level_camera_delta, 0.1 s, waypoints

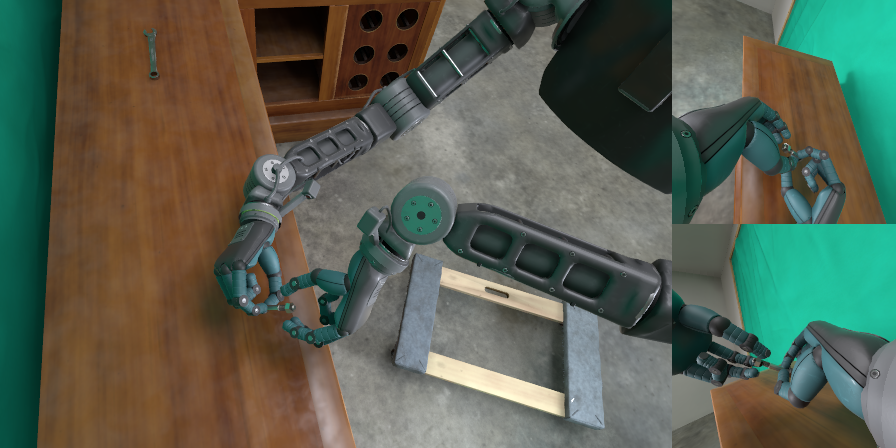R -29 573 184, 33 42 -85, -62 -58 -53, 0, tips 18 35 106, 20 50 107, 6 45 63, -10 43 56. L 10 544 189, -82 56 12, -22 -50 84, 30, tips 15 -24 124, 24 -69 125, 6 -70 125, -10 -40 66. Base. Camera 1629, 11 85 51, 99 -13 0

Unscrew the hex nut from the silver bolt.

R500500500501499501500t503518491i505480480m500500500r500500500 L499500501501499500482t500488500i500511500m500511500r500500500 B500500500
